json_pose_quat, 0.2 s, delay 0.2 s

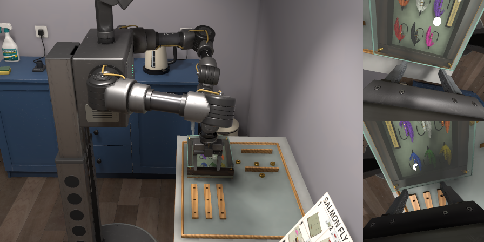R 435 -130 890, 0 0 -100, 100 -2 0, 80. L 439 140 889, 0 0 -100, -100 2 0, 80. Base. Camera 290 -1491 1850, 3 88 -48, 100 -2 1
{"right": {"position": [0.435, -0.130, 0.890], "rotation": [0.000, -0.715, -0.699, 0.000], "gripper": 0.080}, "left": {"position": [0.439, 0.140, 0.889], "rotation": [0.000, 0.699, -0.715, -0.003], "gripper": 0.080}, "base": [0.000, 0.000, 0.000]}

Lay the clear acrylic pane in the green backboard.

{"right": {"position": [0.434, -0.123, 0.889], "rotation": [0.009, -0.711, -0.703, -0.011]}, "left": {"position": [0.438, 0.131, 0.889], "rotation": [0.009, 0.697, -0.717, 0.007]}}
